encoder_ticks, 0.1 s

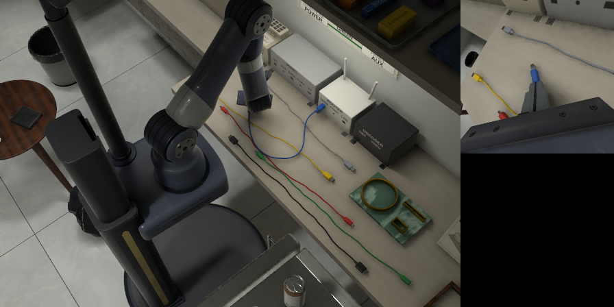R joints -8 58 115 -66 -38 28, 420 180 22, 26 60 -76, 78 -59 -21, 2. Torso joints 536. Camera -165 -816 1418, 24 51 -83, 84 -54 -9
1953,2711,3353,1293,1618,2368,2,536

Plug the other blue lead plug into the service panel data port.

1953,2711,3353,1293,1618,2368,0,536
